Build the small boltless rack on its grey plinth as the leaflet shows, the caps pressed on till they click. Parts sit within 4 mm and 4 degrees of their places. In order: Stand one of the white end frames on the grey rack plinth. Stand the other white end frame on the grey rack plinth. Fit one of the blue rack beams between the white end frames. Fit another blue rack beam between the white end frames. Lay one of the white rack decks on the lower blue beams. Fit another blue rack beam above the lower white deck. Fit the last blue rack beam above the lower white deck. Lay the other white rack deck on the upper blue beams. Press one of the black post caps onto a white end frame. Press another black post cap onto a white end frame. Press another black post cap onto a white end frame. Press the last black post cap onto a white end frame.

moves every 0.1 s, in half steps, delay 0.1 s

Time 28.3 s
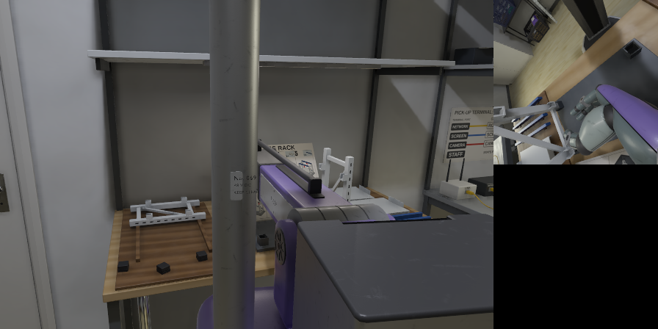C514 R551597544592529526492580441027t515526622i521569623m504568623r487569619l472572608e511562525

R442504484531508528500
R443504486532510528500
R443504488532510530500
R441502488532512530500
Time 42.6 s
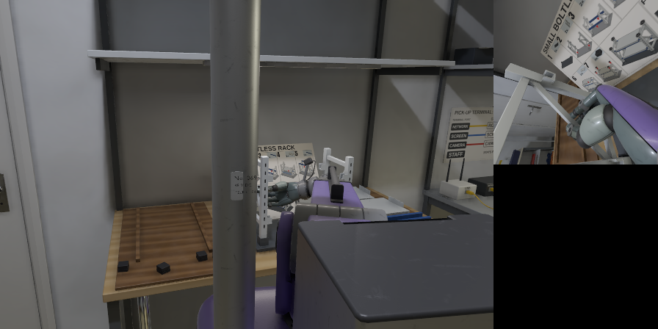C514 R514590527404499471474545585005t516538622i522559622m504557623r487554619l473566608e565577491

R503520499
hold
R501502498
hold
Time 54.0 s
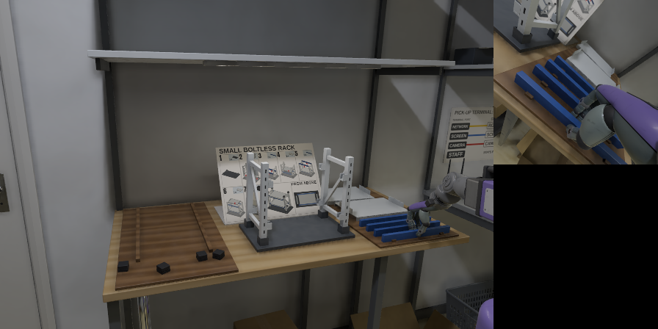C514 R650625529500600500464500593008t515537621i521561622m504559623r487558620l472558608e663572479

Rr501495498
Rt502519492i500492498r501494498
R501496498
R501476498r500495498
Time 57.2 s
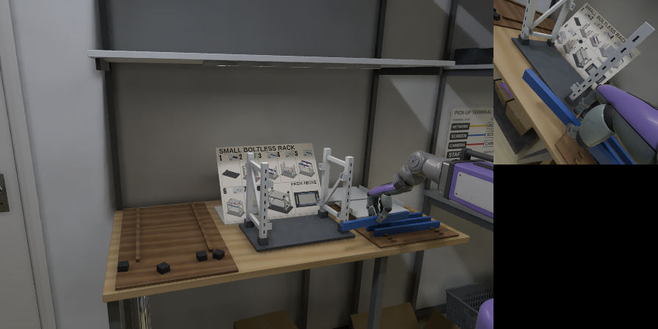C514 R606605511496600499439499579007t516538621i521561622m504558623r488555619l472558608e634556468

R399478461501480504500
R400478459499480504500
R402478460498482506500
R401478462498482506500
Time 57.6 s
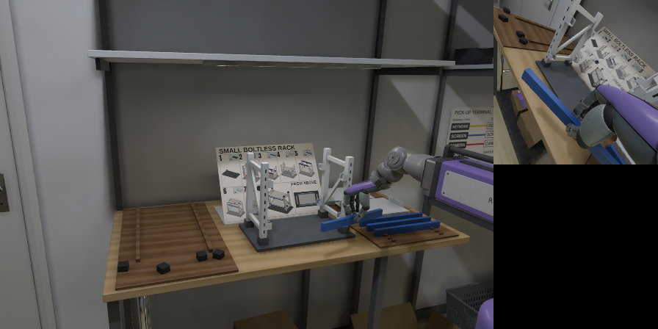C514 R582601501494600497427498568007t516538621i521561622m504558623r487556619l472558608e617553463

R402478466498480506500
R403478475499480504500
R423486516501486504500
R448494558501490504500t497517493r500497499
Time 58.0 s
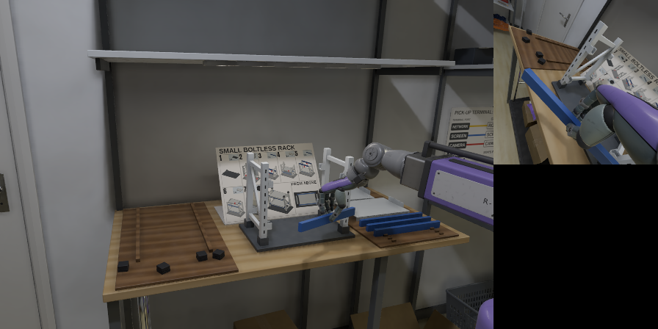C514 R561597495493600496419497558007t516538621i521561622m504558623r487556619l472558608e602550465

R468498588
R480498597499498504500
R482498595497502503500
R485498594497504503500
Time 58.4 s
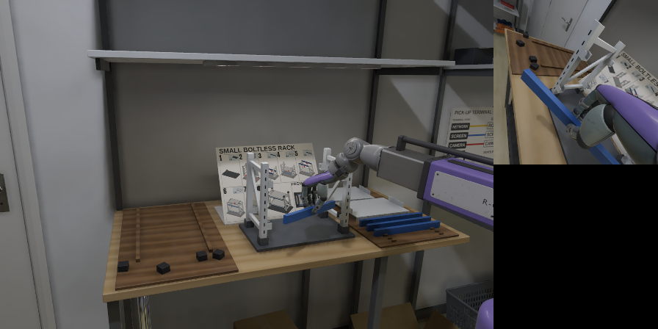C514 R554597513491599494417496555007t515537622i521561622m504558623r487556619l472558608e596550484

R482496591499506504500
R484496590498508506500
R484494583498510506500
R484492573496514507500
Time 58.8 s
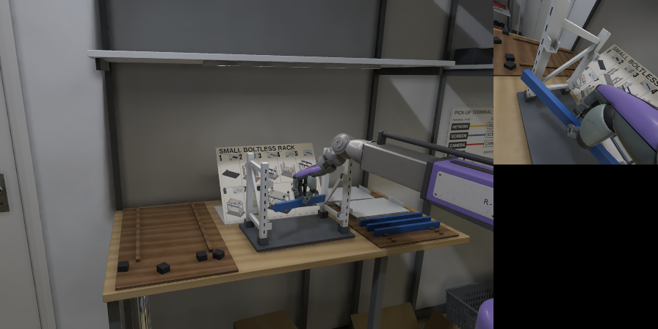C514 R550597532488599492419495559007t515537622i521561622m504558623r487556619l472558608e592551502

R486490552496516507500
R490490535497516508500
R497492516
R501494504499504502500
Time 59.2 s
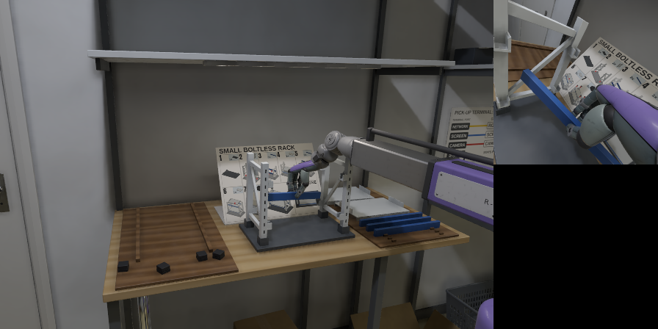C514 R546596542484598490425494566007t515537622i521560622m504558623r487556619l472558608e590550509

hold
hold
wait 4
R503494497
hold
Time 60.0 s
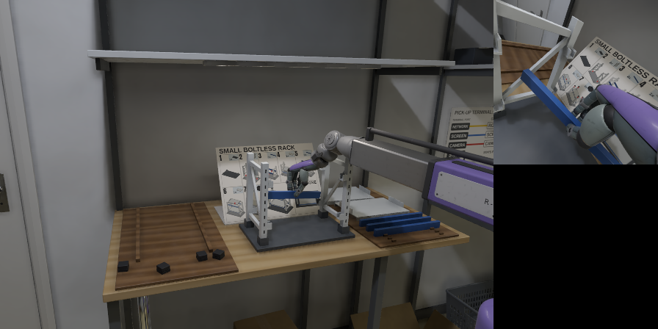C514 R546596542483598490427494568007t515537622i521560622m504558623r487556619l472558608e590550509

hold
hold
R499496508499508502500
R497494520497516503500
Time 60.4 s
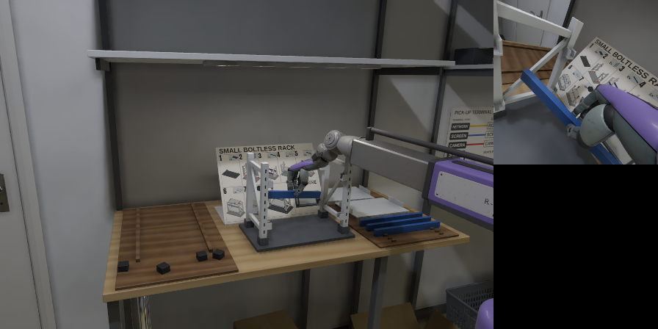C514 R546595543482598490428494569007t515537622i521560622m504558623r487556619l472558608e589550509

R493492532494524504500
R493490538494530504500
R493490538496532507500
R495490534497530508500
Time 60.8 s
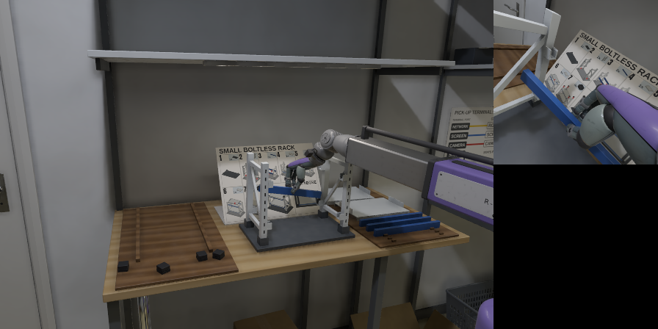C514 R544594551477597490443495582007t515537622i521560622m504558623r487556619l472558608e586549513

R495498526499524504500
R498508518501516503500
R500518506502508501500i499490497r501499499
R504522501
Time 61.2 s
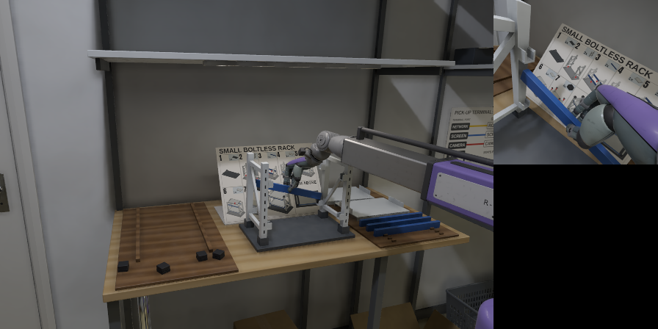C514 R543596555473596492454494589007t515537622i521560622m504558623r487556619l472558608e584552514

R503512499
hold
hold
hold
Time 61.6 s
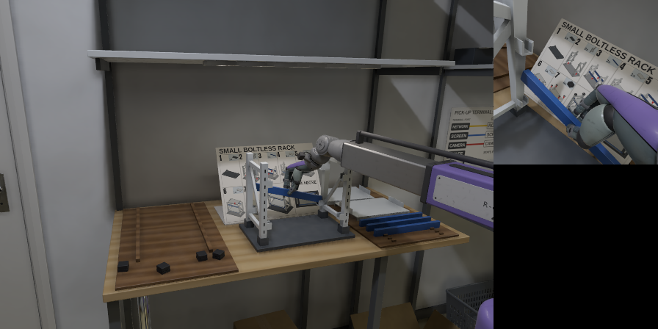C514 R543598555474596493454494589007t515537622i520560622m504558623r488556619l472558608e584553514

hold
hold
hold
hold
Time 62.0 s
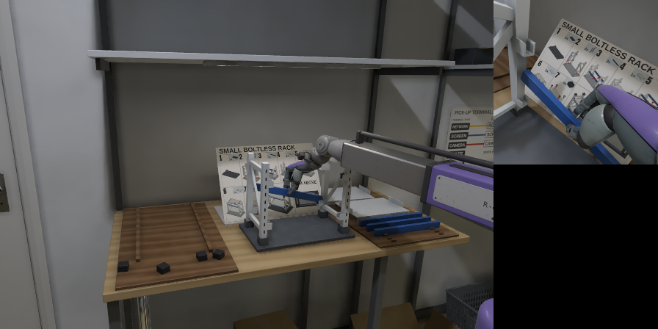C514 R543598555474596493454494589007t515537622i520560622m504558623r488556619l472558608e584553514

hold
hold
R501508498501500492500
R499518497503500484500
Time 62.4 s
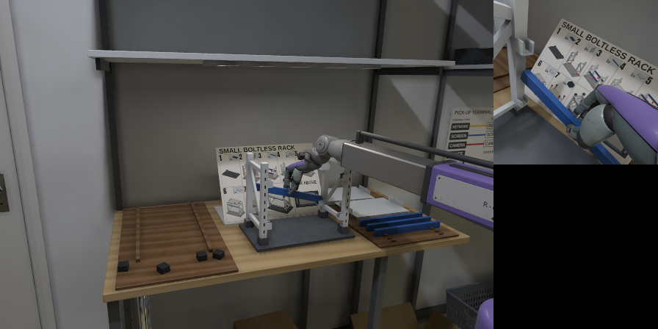C514 R543599555476597493454495589007t515537622i520560622m504558623r488556619l472558608e584554514

R497526497505500480500
R497526497506500481500m501490495r500499500
R497528497506500481500
R497526497505500480500
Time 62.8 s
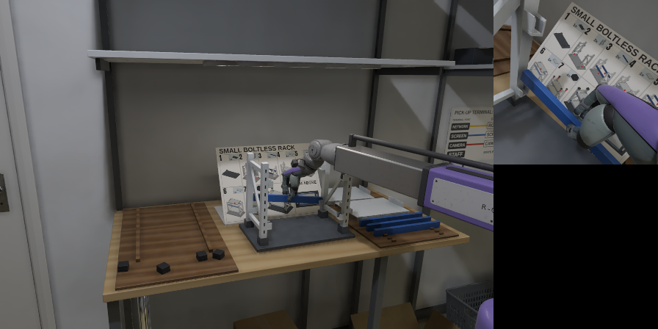C514 R542606555489599497454498589007t515537622i520560622m504558623r488556619l472558608e577557512

R499522497505500480500
R499516497505500485500
R499508496
hold
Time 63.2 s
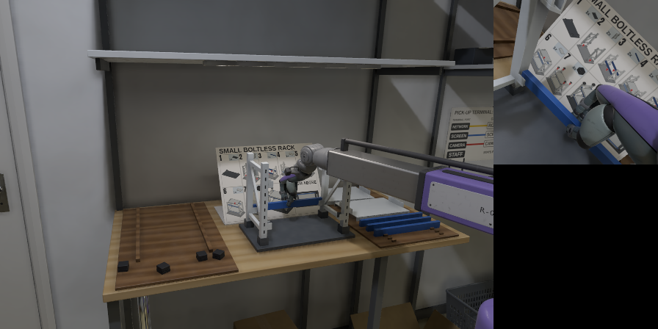C514 R542610555499600500454500589007t515537622i520560622m504557623r488556619l472558608e573559511

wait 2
R503500499t499509497i500495499m501495498
Rt501500500i500501500m500501500r500501500
Rt500499500l500501500
Ri500501500
Rt499499500i500501500m500501500r500501500l500502500
Ri500501500r500502500l500502500
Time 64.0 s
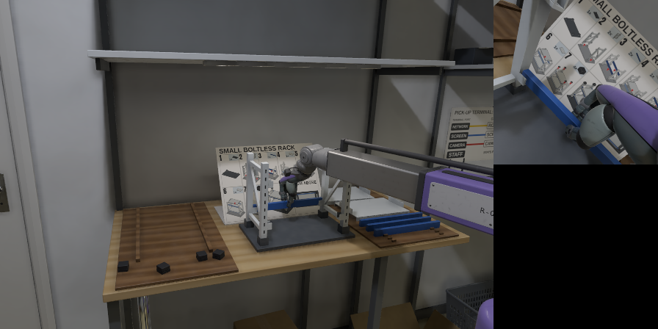C514 R542610555499600500453500589011t515535622i520562622m504559623r488557619l472559608e572560511

Rt500496500i500504500m500504500r500504500l500504500
Ri500503500
Rm500504500r500504500l500504500
Rt500498500i500502501m500503500r500505500l500505500
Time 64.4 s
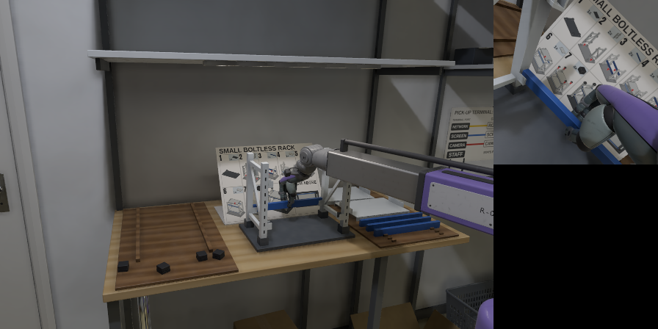C514 R542610555499600500453500589018t515531622i520565622m504563623r487561619l472563608e572560511

R501486498
R501470498t500499500
R503458497i501499500
R503456497i501498500
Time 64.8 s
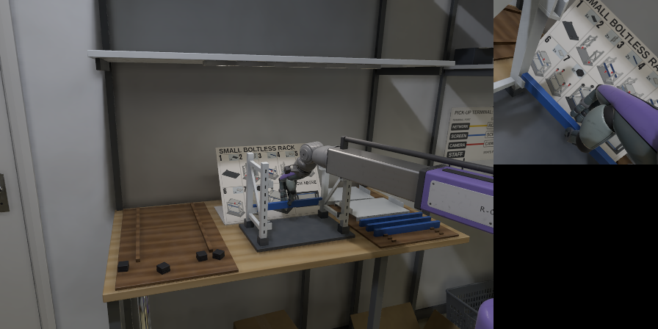C514 R542606555499600500453500589020t515531622i520567623m504565623r487565619l472567608e572556511

R503464499
hold
hold
hold
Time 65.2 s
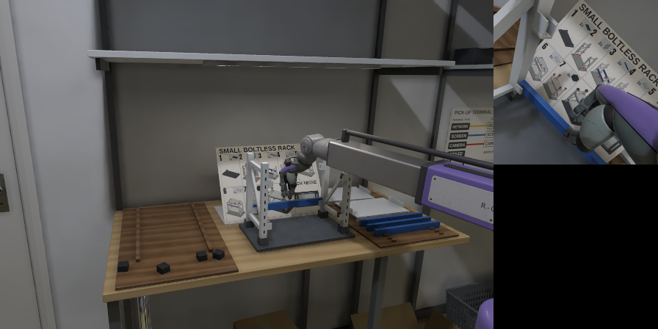C514 R542601555499600500453500589020t515530622i521565623m504565623r487565619l472567608e572552511

R513496475503502497500t500499500i500501500r500501500l500501500
R526494450505504491500
R542492421508508488500
R553492408509510486500
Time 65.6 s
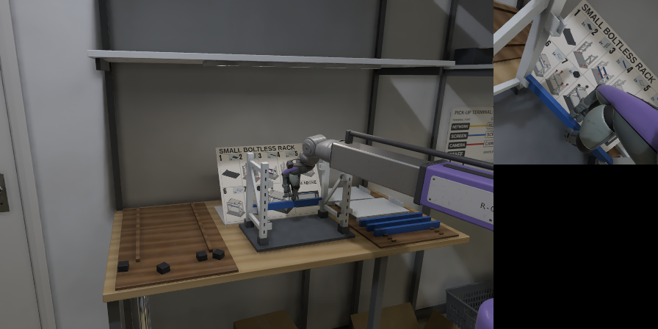C514 R547601546504600503456499590021t515530622i521566623m504565623r487566619l472568608e575552500

R562494401509510486500
R569494403507508486500
R577496410506508487500
R585498417506508489500
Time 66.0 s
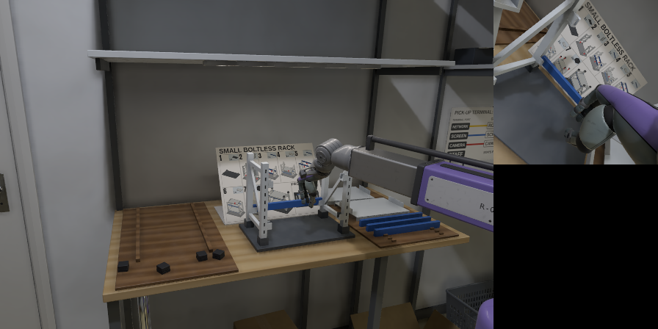C514 R559600529513599508461497592021t515529622i521566623m504565623r487566619l472568608e581552483

R596502429505508491500
R604504443503508492500
R611506460500506494500
R614506476499504497500
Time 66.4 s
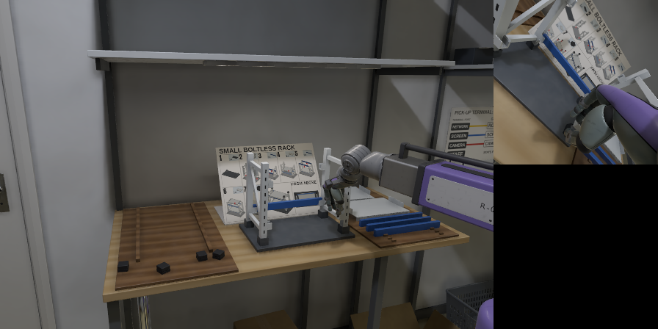C514 R582601515519598511466496594021t515529622i521566623m504565623r487566619l472568608e600554464

R616508493
R620510507497502503500
R617512521496500507500
R616514531495500509500
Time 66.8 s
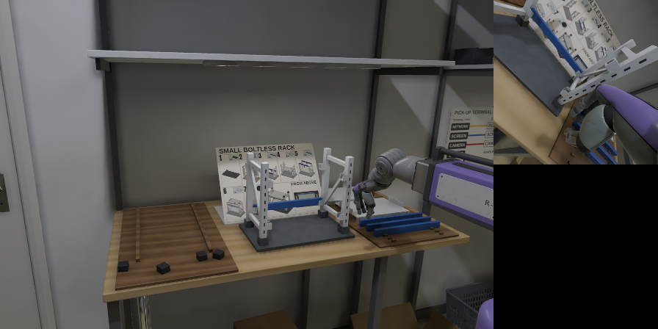C514 R606603516516598509467497594021t515529622i521566623m504565623r487566619l472568608e621555464

R612514543495498509500
R608514550495498509500
R606514555494498511500
R605514559494498513500
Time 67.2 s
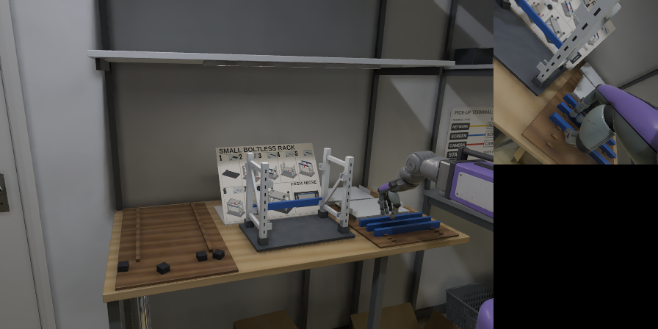C514 R628607527509600505466498594021t515529622i521566623m504565623r487566619l472568608e641557475

R602514560494496513500
R595518556494496511500
R567528538496498507500
R534536518
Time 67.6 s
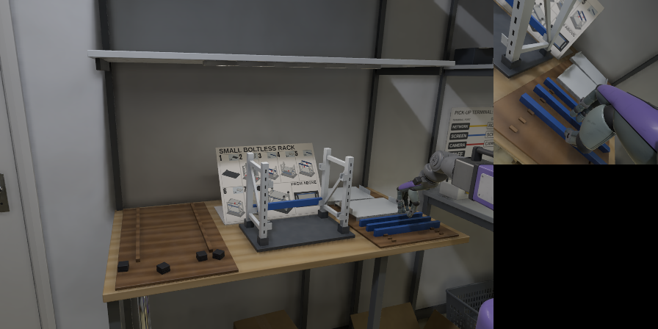C514 R646611538500600500463500593021t515529622i521566623m504565623r487566619l472568608e659561488

R511526504
R504508499500500500500
hold
hold
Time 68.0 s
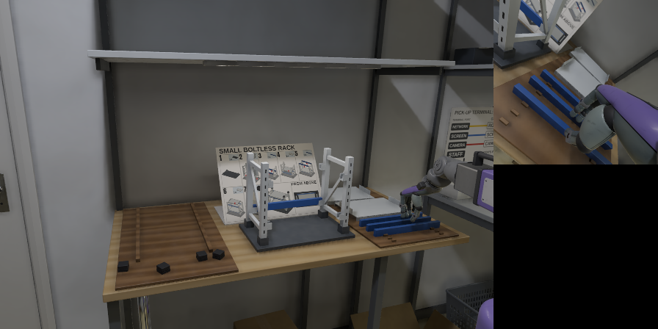C514 R647615539500600500463500593021t515529622i521566623m504565623r487566619l472568608e661563489

hold
hold
hold
R498500499
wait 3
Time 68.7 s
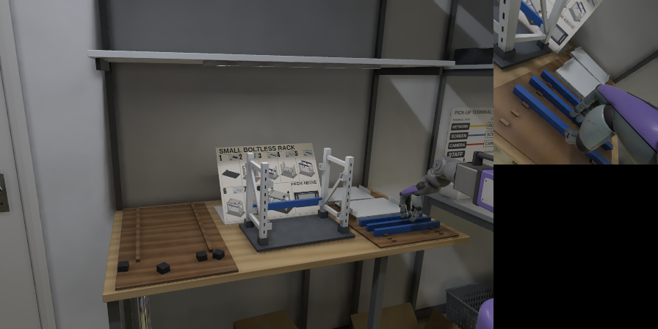C514 R647615539500600500464500593021t515529622i521566623m504565623r487566619l472568608e660564489

R503514499
R503528499
R502534501
R502532501
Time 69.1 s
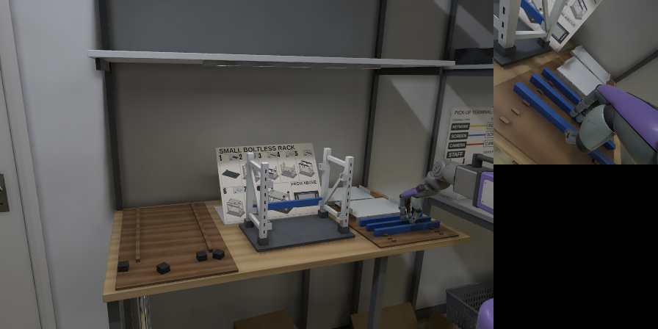C514 R647619539500600500463500593021t515529622i521566623m504565623r487566619l472568608e661568489

R501530498
R501524498
R501514498
hold
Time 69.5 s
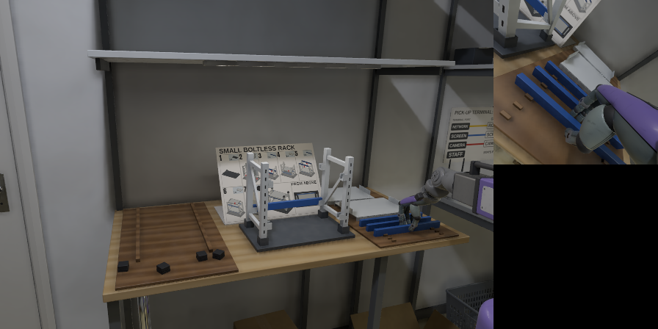C514 R647625539500600500464500593021t515529622i521566623m504565623r487566619l472568608e660572489

hold
Rt500502500i500497500m500498500r500498500l500498500
Rt500505500i500494499m500494500r500495500l500495500
Rt500505500
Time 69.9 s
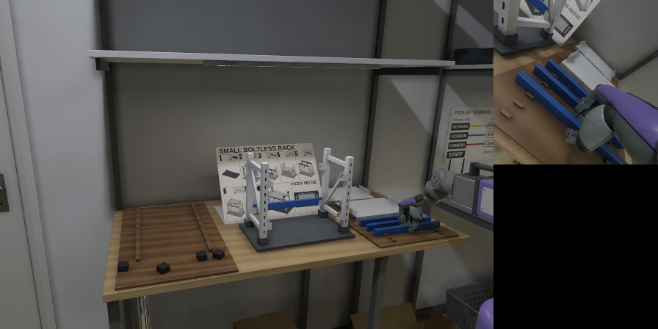C514 R647625539500600500464500593017t515531622i521563623m504563623r487564619l472566608e660572489

Rt500505500i500495499m500494500r500495500l501496500
Rt500504500i500502501m500494500r500495500l501497500
Rt500504500m500494500r500495500l500497500
Rt501504498i500501500m500498499r500496500l500495500
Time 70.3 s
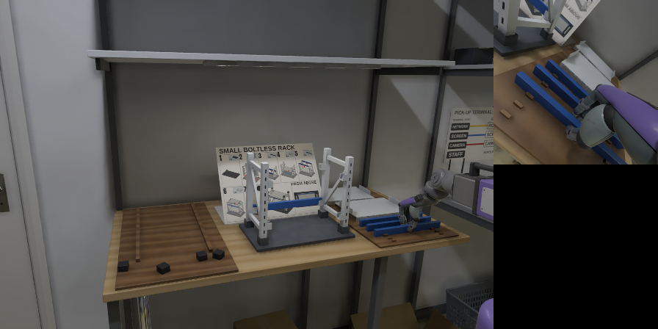C514 R647625539500600500464500593011t515535623i521562623m504558624r487558619l473561608e660572489

R501500498t502513495i499494499m501496497
Rt503521490i499489497m501494495r500497499
Rm501493496r501496498
Rt502520491i500491497m500491496r501495498l500499500
hold
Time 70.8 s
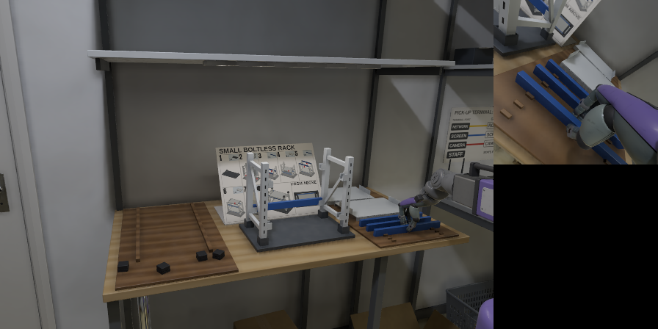C514 R647625539500600500463500593007t515537621i521560622m504559623r487557620l472557608e660572489

Rr500496499
hold
R503494499
R503474499
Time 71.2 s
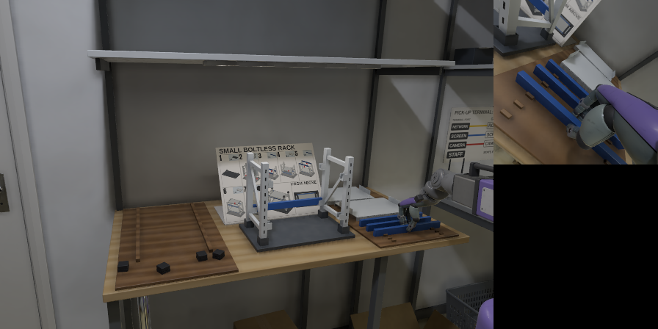C514 R647625539500600500463500593007t515537621i521560622m504558623r487557620l472557607e660572489

R503452499
R501444498r501495498
R501448498
R501468498t500519492i499489497
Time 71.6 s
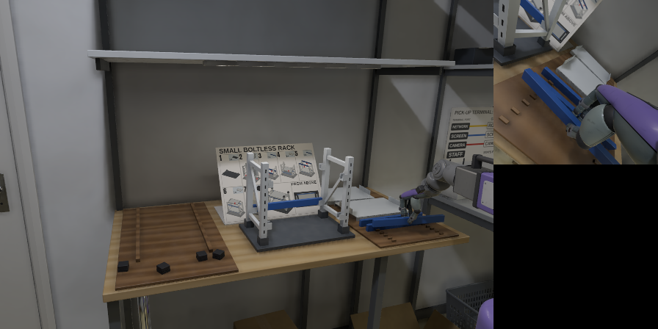C514 R647616539500600500463500593007t516538621i521561622m504558623r488555619l472557607e661566489

hold
Rm501492497r500499500
hold
hold
